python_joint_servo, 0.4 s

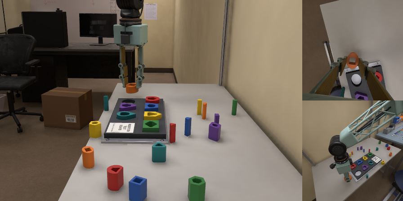R joints -33 49 69 0 60 -4, 845 524 77, 2 2 -100, 59 -81 0, 49. Torso joints 30. Base. Camera 246 -591 378, 51 81 -29, 85 -53 1
arm.servo_j([-0.571, 0.864, 1.197, 0.002, 1.053, -0.065])
arm.gripper.move(0.049)
torso.move(0.030)
base.move(0.000, 0.000, 0.000)

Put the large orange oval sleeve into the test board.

arm.servo_j([-0.538, 0.754, 1.411, -0.002, 0.972, -0.397])
arm.gripper.move(0.040)
